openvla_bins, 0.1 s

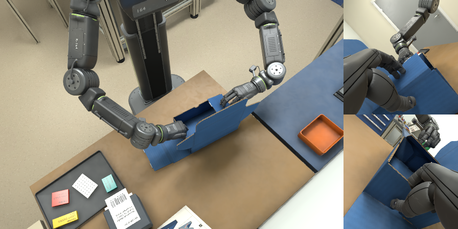R 35 72 988, 30 35 89, 85 -52 -8, 0, tips 14 32 104, 19 42 106, 5 43 105, -9 36 47, -18 35 42. L 215 -42 976, -51 64 57, 72 -4 69, 42, tips 13 -12 104, 20 -68 106, 5 -67 105, -8 -34 56, -18 -33 50. Base. Camera 938, -6 -47 -88

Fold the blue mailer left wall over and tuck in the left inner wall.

128 128 128 128 128 128 0 128 128 128 128 128 128 128 128 128 128 128 128 128 128 128 128 128 128 128 128 128 133 128 128 128 128 128 128 128 128 128 128 128 128 128 128 128 128 128 128
